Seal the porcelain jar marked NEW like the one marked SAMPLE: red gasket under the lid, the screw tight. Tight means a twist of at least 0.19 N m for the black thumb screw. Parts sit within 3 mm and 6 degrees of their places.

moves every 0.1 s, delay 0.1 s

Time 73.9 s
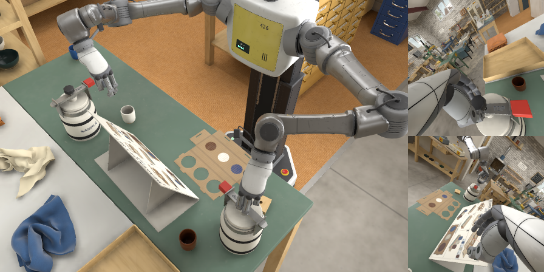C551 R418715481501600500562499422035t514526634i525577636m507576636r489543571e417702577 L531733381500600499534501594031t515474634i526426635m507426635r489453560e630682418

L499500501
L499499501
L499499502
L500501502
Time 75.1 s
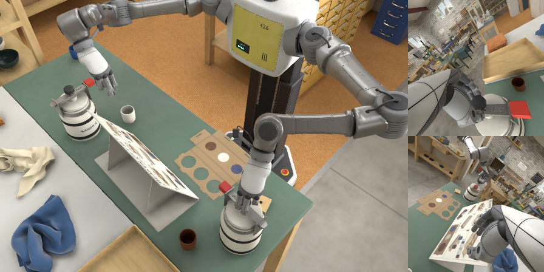C551 R418715482501600500562499422035t514526634i525577636m507576636r489543571e417702577 L531734381500600499534501594031t515474634i526426635m507426635r489453560e630682417

hold
L501499502
L501500503
hold
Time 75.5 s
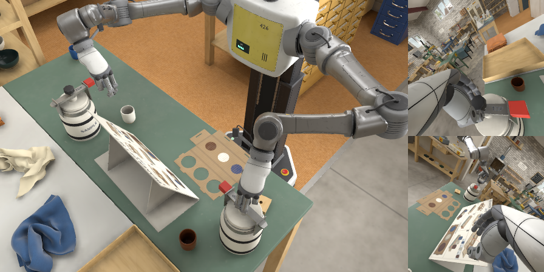C551 R418715482501600500562499422035t514526634i525577636m507576636r489543571e417702577 L531734382500600499534501594031t515474634i526426635m507426635r489453560e630682417

L500502501
L500502501
L501503501
hold
L500502500
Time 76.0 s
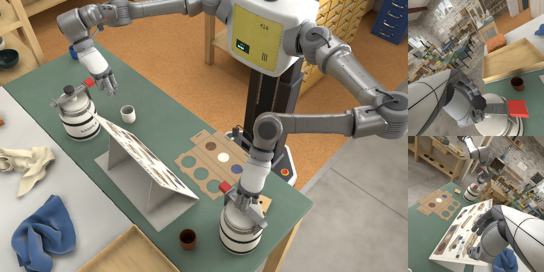C551 R418715482501600500562499422035t514526634i525577636m507576636r489543571e417702577 L531734382500600499534501594031t515474634i526426635m507426635r489453560e630682417

L501501501
L502501502
L502500502
L502499502
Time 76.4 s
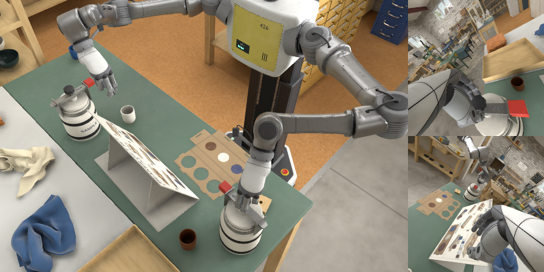C551 R418715481501600500562499422035t514526634i525577636m507576636r489543571e417702577 L531734382500600499534501594031t515474634i526426635m507426635r489453560e630682417

hold
L502499501
L503498501
hold
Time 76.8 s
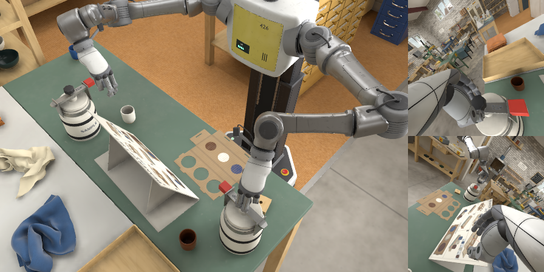C551 R418715482501600500562499422035t514526634i525577636m507576636r489543571e417702577 L532733382500600499534501594031t515474634i526426635m507426635r489453560e631682418

hold
hold
L501500500
L501500499
hold
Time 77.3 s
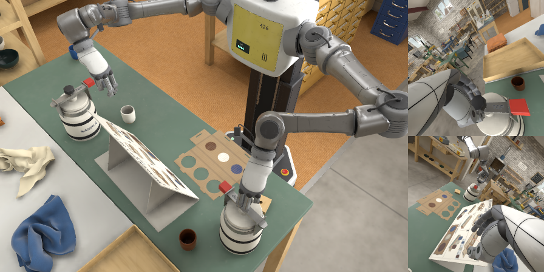C551 R418715482501600500562499422035t514526634i525577636m507576636r489543571e417702577 L532733382500600499534501594031t515474634i526426635m507426635r489453560e631681418

L500502501
L500503501
L501503501
L501504501
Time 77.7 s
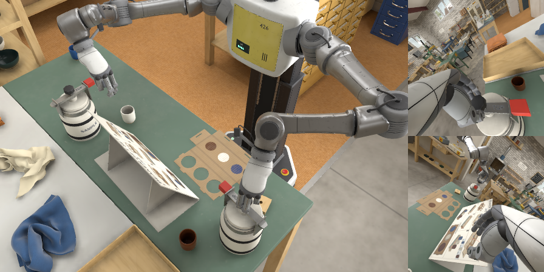C551 R418715482501600500562499422035t514526634i525577636m507576636r489543571e417702577 L532734382500600499534501594031t515474634i526426635m507426635r489453560e631682418

L501504501
L501505501
L501504501
L501503501
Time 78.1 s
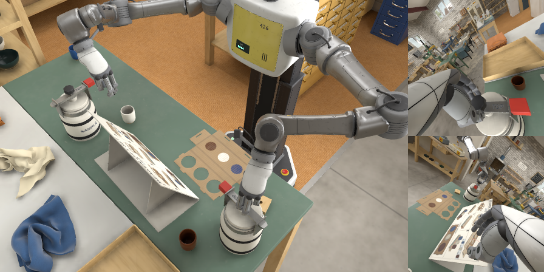C551 R418715482501600500562499422035t514526634i525577636m507576636r489543571e417702577 L532736382500600499534501594031t515474634i526426635m507426635r489453560e631683418

hold
hold
L501501501500513500500
L501501501500529500500
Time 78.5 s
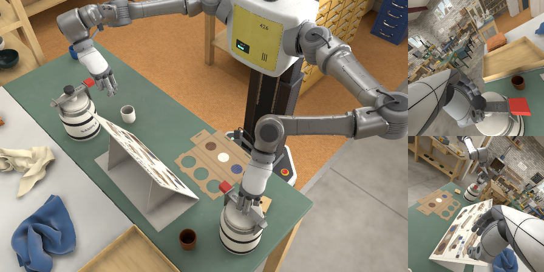C551 R418715482501600500562499422035t514526634i525577636m507576636r489543571e417702577 L532736382500600499546501589031t515474634i526426635m507426635r489453560e632683418

L503501501500542500500
L503501500500549501500
L502501500500550501500
L502501499500547501500
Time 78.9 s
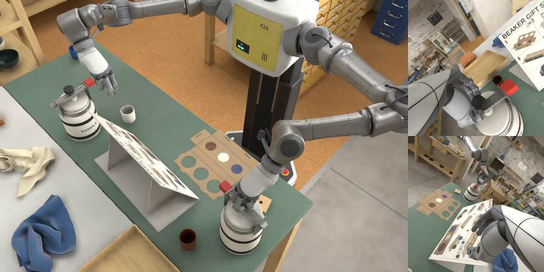C551 R418715482501600500562499422035t514526634i525577636m507576636r489543571e417702577 L532736382500600499592500538031t515473634i526426636m507426635r489453560e639680421

L502501499500546500500
L502501499500546500500
L501501499500547500500t504484496i497513497
L501501499501551500500
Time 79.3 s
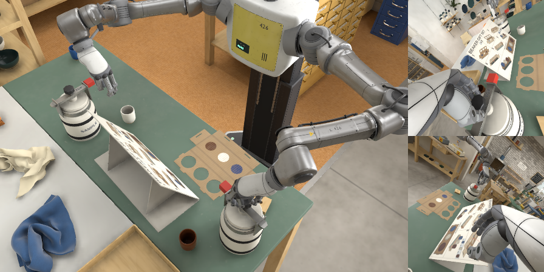C551 R418715482501600500562499422035t514526634i525577636m507576636r489543571e417702577 L532736381499600499598500480031t515473634i526425636m507425635r489453560e632682418

L501501499501555500500
L501501499500557500500
L501501499500557499500e430509488
L501501500500557499500
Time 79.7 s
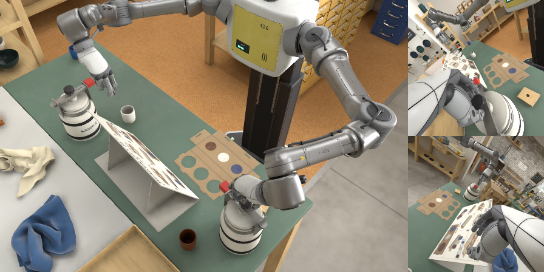C551 R418715482501600500562500422035t514526634i525577636m507576636r489543571e417702577 L532736381498600500552501415031t515472634i525424636m507425635r489453560e610689413

L501502500500556499500t503486497m500509498e431491500
L501501501499551498500e440481503
L500501501498546498500e446467506
L501501500499545498500e451460512
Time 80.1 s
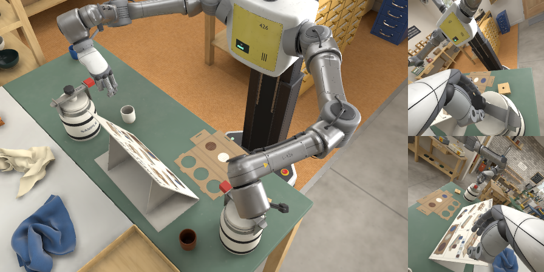C551 R418715482501600500562499422035t514526634i525577636m507576636r489543571e417702577 L531736382498600501480501402031t515473634i525425636m507426635r489453560e588681414

L501501500499550499500e455462513
L501501500499551499500e470474511
L501501500499544499500
L502501500499533499500t502490498i499507498m500504498
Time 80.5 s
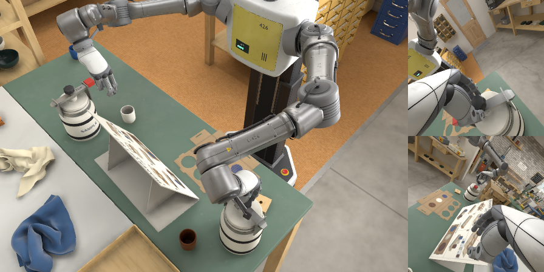C551 R418715482501600500562499422035t514526634i525577636m507576636r489543571e417702577 L531736382500600502419501442031t515473634i525426636m506426635r489453560e578670417

L502501500499519500500t500498500i500501500m500501500
L502501500499502500500t500501500i500499500m500499500e493499501
L502501500499483500500i500499500e491502501
L502501500500467500500i500499500m500499500
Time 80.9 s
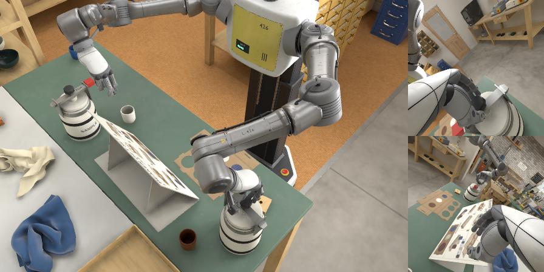C551 R418715482501600500562499422035t514526634i525577636m507576636r489543571e417702577 L531736381500600500419500442035t514475634i525424636m506424636r489453560e578669417

L502501501500455500500t500501500i500499500m500499500e497506499
L502500501500448500500t499504500i500496500m500496500
L502499501499445501500t499506500i500494500m500494500r500502504e518498496
L502500502500445501500t499504500r500503507
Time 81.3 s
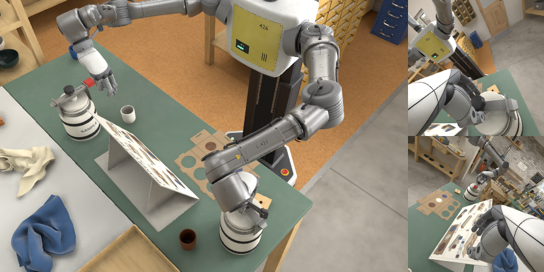C551 R418715481501600500562499422035t514526634i525577636m507576636r489543571e417702577 L532736381500600499488499401045t514480634i525419636m506419636r489455563e583669416

L502500502500445501500i500498500m500498500r500503507
L502500501501445501500r500501506e551500497
L502499501501445502500
R501501501 L502499501500445502500r500500502
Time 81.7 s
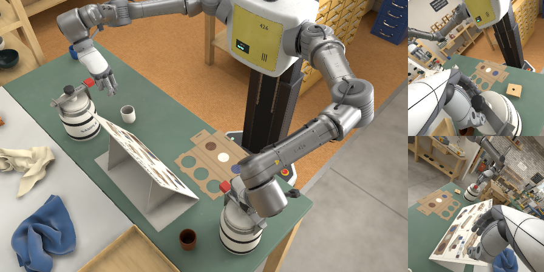C551 R418715482501600500562499422035t514526634i525577636m507576636r489543571e417702577 L532736381501600500555499417047t513481634i525418636m506417636r489457570e604667415

L501499502500445502500r500500501
L501499502500446502500r500500501e544479515
L500499502499449501500
L500499502499453501500e519469517
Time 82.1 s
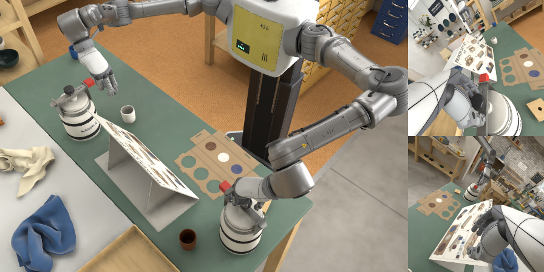C551 R419715482501600500562499422035t514526634i525577636m507576636r489543571e417703577 L532736381502600500599498489047t513481634i525418636m506418636r489457571e623658421

L499500503499463502500
L499499503499472502500
L500500502499477501500
L501500501499478501500
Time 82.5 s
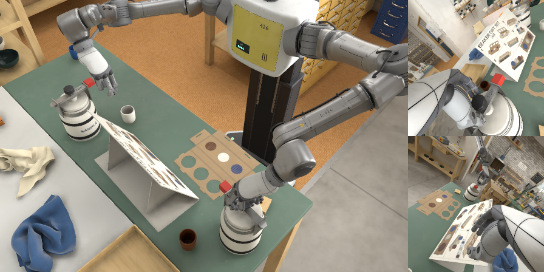C551 R418715482501600500562499422035t514526634i525577636m507576636r489543571e417703577 L532736381500600501596499527047t513481634i525418636m506418636r489457571e624646427

L501500502499478500500e489480508
L500500505500476500500e505502500
L500502504500474500500e515521493
L501501501499472501500e513525491
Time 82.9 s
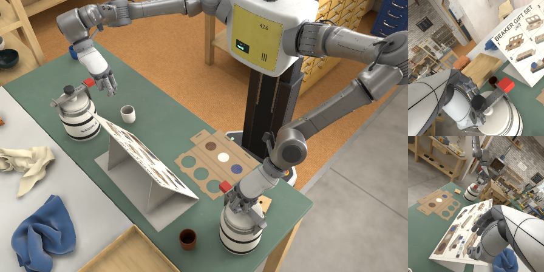C551 R418715482501600500562499422035t514526634i525577636m507576636r489543571e417702577 L532736382501600501577499563047t513481634i525418636m506418636r489457571e626645427

L501501500499469501500e506524490
L500500501499459501500
L499501502500450500500
L498500503500446500500
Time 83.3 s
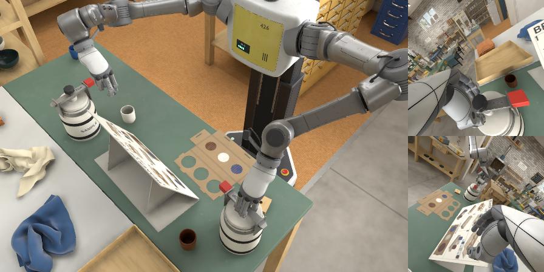C551 R419715482500600500562500422035t514526634i525577636m507576636r489543571e417702577 L532736381499600501524500597047t513481634i525418636m506418636r489457571e623652423

L499500502500445499500
L500501502500446499500
L500501502500446499500e440493498
L500501502500446498500
